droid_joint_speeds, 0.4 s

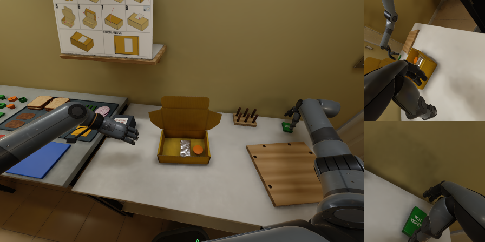R joints 25 54 4 46 45 -50 1, 567 -723 858, 2 -2 -100, 87 -49 3, 94, tips 17 -9 123, 29 102 125, 6 102 125, -18 102 121. L joints 35 70 -37 112 107 -63 -83, 523 187 927, 32 -13 -94, 37 93 0, 60, tips 16 -8 124, 27 -85 124, 6 -85 125, -16 -85 121. Torso joints 666. Base. Camera 129 -12 1422, 68 -10 -72, -15 -99 0

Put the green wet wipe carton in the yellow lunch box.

[0.13, -0.10, -0.08, -0.34, 0.05, 0.22, -0.16, 0.02, 0.000, 0.000, 0.000, 0.000, 0.000, 0.000, 0.000, 0.000, 0.000, 0.000, 0.000, 0.000, 0.00, 0.00, 0.00, 0.00, 0.00, 0.00, 0.00, 0.37, 0.000, 0.000, 0.000, 0.000, 0.000, 0.000, 0.000, 0.000, 0.000, 0.000, 0.000, 0.000, 0.000, 0.000, 0.000, 0.000]
